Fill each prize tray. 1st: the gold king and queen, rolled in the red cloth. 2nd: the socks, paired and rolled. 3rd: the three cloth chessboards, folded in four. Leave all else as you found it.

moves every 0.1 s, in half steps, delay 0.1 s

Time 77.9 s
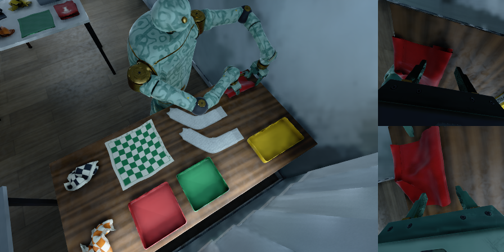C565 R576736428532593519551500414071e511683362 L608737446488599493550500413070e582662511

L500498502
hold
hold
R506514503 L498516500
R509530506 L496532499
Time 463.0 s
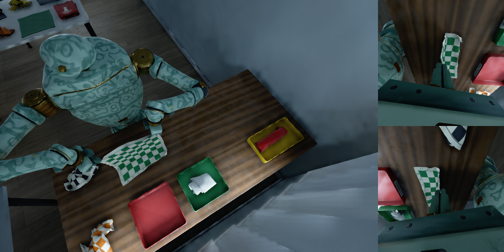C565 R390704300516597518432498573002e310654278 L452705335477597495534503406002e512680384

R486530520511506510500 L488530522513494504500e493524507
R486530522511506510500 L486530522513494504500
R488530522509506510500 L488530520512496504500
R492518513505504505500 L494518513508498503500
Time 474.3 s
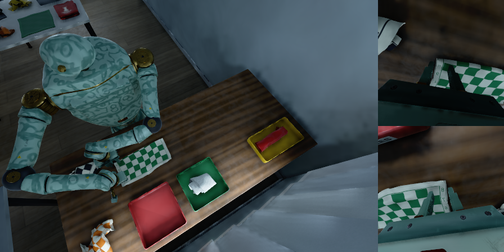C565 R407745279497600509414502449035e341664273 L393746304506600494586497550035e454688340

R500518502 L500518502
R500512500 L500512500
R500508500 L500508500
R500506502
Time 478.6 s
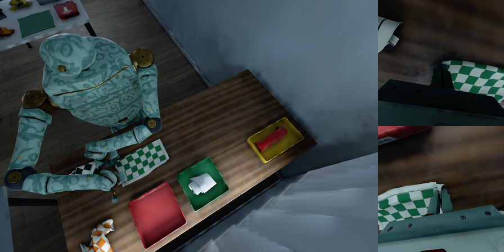C565 R409742279499600510414504450008e340663273 L394743304508599494587496550002e455685339

hold
hold
hold
R500482498 L498482502
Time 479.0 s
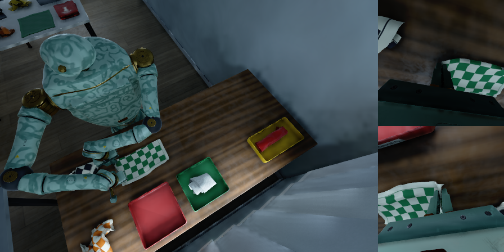C565 R409740279500600510414505450008e340662273 L394741304509599495586495550002e455684339

R498464498 L498464502
R498456498 L498456500500500502500
R498460498500500502500 L496458499
R500460498 L498460500500500502500
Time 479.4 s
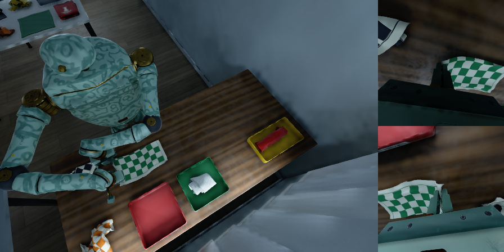C565 R409733278500600510414505450008e339658272 L394734304508600494586496550002e455680337

R502458498497500504500 L498458502e505480497
R502456500 L500458502498500502500
R504458501497500504500 L502458502497500504500
R504460501497500504500 L503460505499500506500
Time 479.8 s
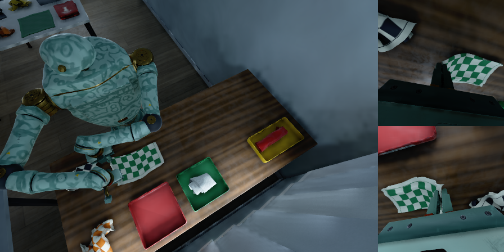C565 R409724278498600509414502450008e339653273 L394725304506600493587498550002e456675336

R508458501497500506500 L507460505499500506500
R513460504497500508500 L513462508497500508500
R519464507494500509500 L516466511495500507500
R515478507 L511478508497500506500
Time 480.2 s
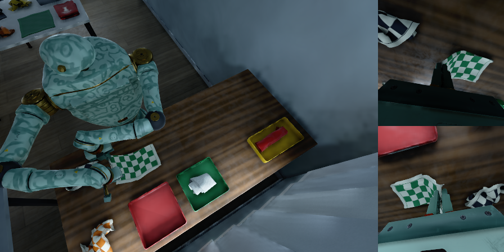C565 R411715279492600506414496450008e345646274 L397716305501599490586504550002e463669337

R506492503
hold
L498500502
hold
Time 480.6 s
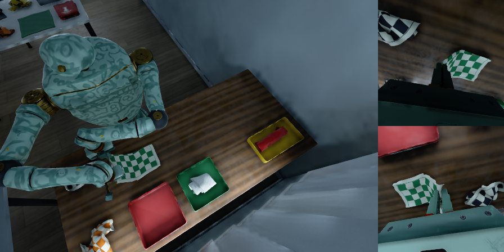C565 R412714279491599505414495450008e346645274 L397715306500599490586505550002e464669337

hold
hold
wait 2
R515510509498500502500 L514510513500500502500
R530520517497500504500 L529520521497500506500e539532519
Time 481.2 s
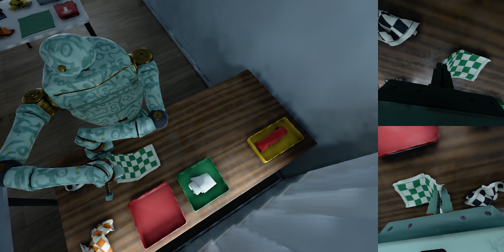C565 R412714279491599505414495450008e346645274 L397715306500599490586505550002e464668337

R539524521497500506500 L539524523497500506500e549538524
R541522523495500505500 L541522523497500506500e548534528
R539518523495500505500 L538520525497500506500
R538516525495500505500 L540518527497500506500
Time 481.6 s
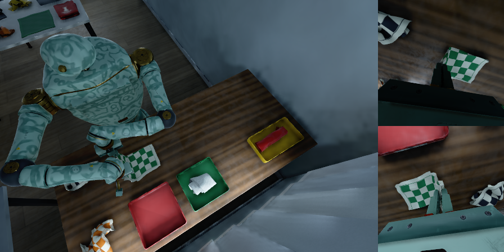C565 R420719284487599502414490450008e359647276 L406720311496599487586510550002e476677343

R538518525497500506500 L540518525499500506500
R540520525497500506500 L541518523499500508500
R539518523495500505500 L541520523497500506500
R539518523495500503500 L540520525497500506500e541534545
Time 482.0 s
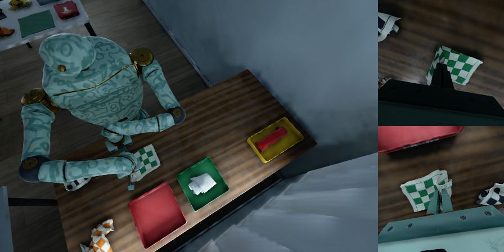C565 R429723289482598500415484450008e371650280 L414724316491598485585516550002e487682352

R538520525497500504500 L536520524497500506500
R536522524497500504500 L537524522497500504500
R533524520495500503500 L535526520497500504500
R529528519495500503500 L531526519497500506500
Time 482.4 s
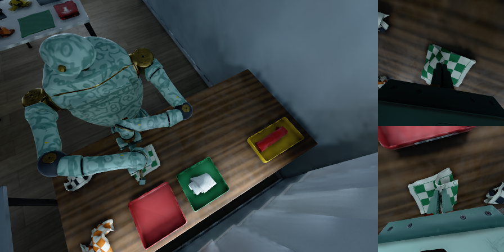C565 R437728294479598498415480451008e381654286 L423729321488598483585520549002e495689362

R529528519497500506500 L529528519497500506500
R529528519497500506500 L530528517497500504500
R528528517497500504500 L528530517497500504500
R524530514498500502500 L526532515497500504500
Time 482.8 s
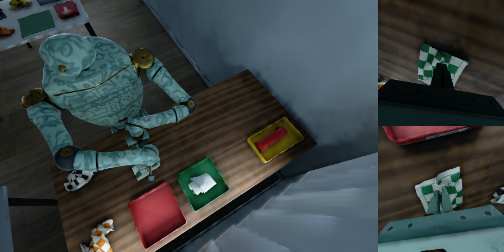C565 R443733298475597496416476451008e388657291 L429734324484597481584523549002e499693370

R522532514497500504500 L524532512497500506500
R522532514495500503500 L522532512e510528550
R520534514 L520534512498500502500
R516532511 L518532511
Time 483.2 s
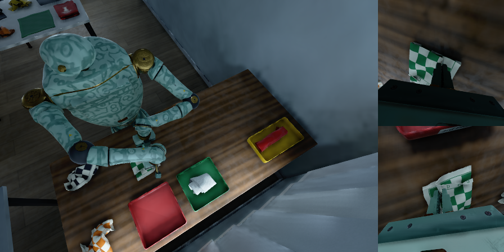C565 R449741301472596494417473452008e396664299 L435742327481596479583527548002e502700383

R511520506 L511518508
hold
R500498500500500500500 L498500500
L498500500
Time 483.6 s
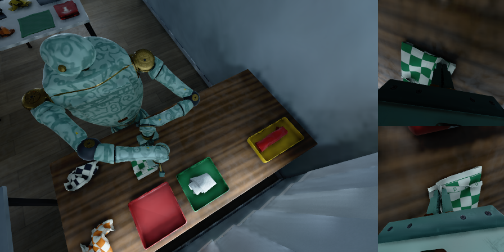C565 R451745302473596494417473452008e398667301 L437746328481596479583527548002e502701386

L500500500500500502500
hold
hold
hold
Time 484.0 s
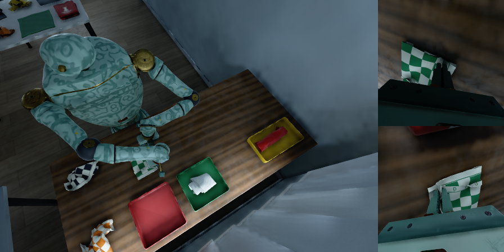C565 R451745302472596494417473452008e398667301 L437746328480596479583528548002e502701386

R500504502 L500502502
R500506502 L502506502
R500504502
hold
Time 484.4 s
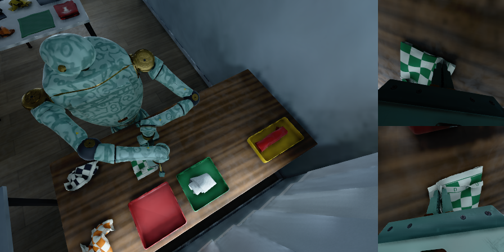C565 R451746302472596494417473452008e398667302 L437747328480596479583528548002e502702387

R500500500
hold
L500500502
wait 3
R503500505500500500510 L504498503500500498514
R505500507502500498509 L505498505501500496500
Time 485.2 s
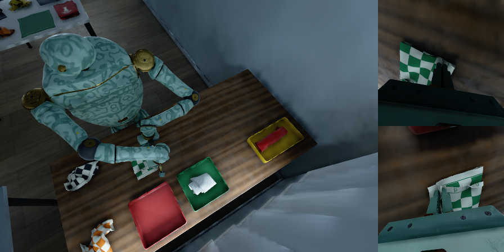C565 R451746302472596494417473452008e398667302 L437747329481596479583528548002e502701387

hold
R500498502 L502500500
hold
hold
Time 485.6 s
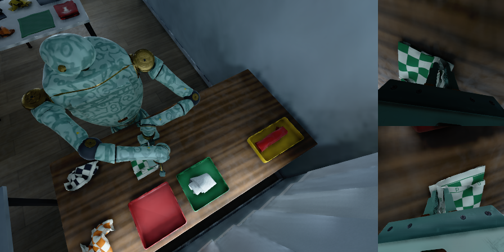C565 R451746303473596495417474452017e398668302 L438747329482596479584526548016e503701387

hold
hold
R501500504501500494513 L503498505505500495513
R504500511502498488500 L507498507510500491500
R503498509502498490500
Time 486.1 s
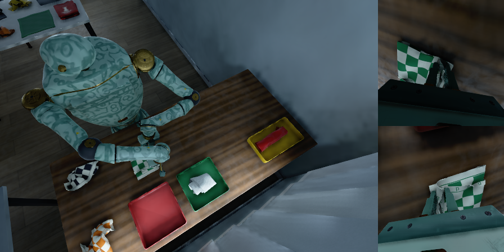C565 R452746304474597495416475452030e398667301 L438747329483597480584524549016e503701386

hold
hold
L500498502
hold
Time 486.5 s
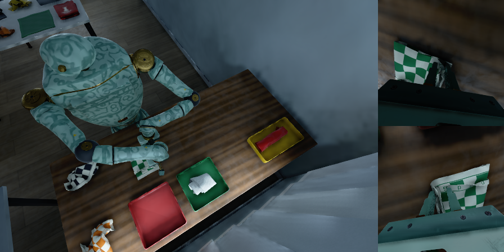C565 R452746305479598495416479451030e396667299 L439747330486598483584521549030e503700385

hold
hold
R501500506503500492513 L503500505507502495513
R504500513505500485500 L507500507512502488500
R502500512505500485500 L503502505512500488500
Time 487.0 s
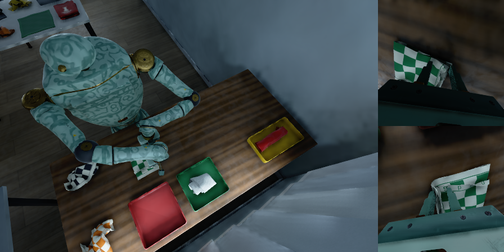C565 R452746305481598496415481450038e395667298 L439747330487598485585519549042e503699384

R499502508504500487500 L501504504510500489500
L499502504505500493500
R498500502
L500498500
